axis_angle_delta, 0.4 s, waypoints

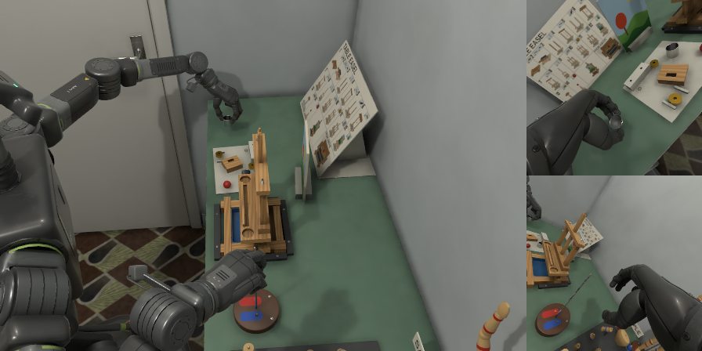R 372 -312 311, 38 18 -91, 82 38 42, 46, tips 15 16 124, 24 77 125, 6 77 125, -10 40 66, -21 39 59. L 612 457 75, -1 -1 -100, -81 58 0, 22, tips 15 -27 124, 24 -65 125, 7 -63 125, -10 -43 56, -22 -41 51. Base. Camera 228 -727 1021, 28 65 -71, 91 -40 0

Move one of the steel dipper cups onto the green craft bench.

right position: 0.0 0.0 0.0; rotation: 0.54 0.84 0.02 0.1; gripper: 4.6; thumb: 0.0 0.0 0.0; index: 0.0 0.0 0.0; middle: 0.0 0.0 0.0; ring: 0.0 0.0 0.0; little: 0.0 0.0 0.0
left position: 0.0 0.1 -0.8; rotation: 0.89 -0.31 0.34 0.2; gripper: 0.8; thumb: 0.1 -1.5 -0.4; index: -0.1 0.7 -0.2; middle: 0.0 0.6 -0.2; ring: 0.0 0.0 0.0; little: 0.0 0.0 0.0
base: 0.0 0.0 0.0
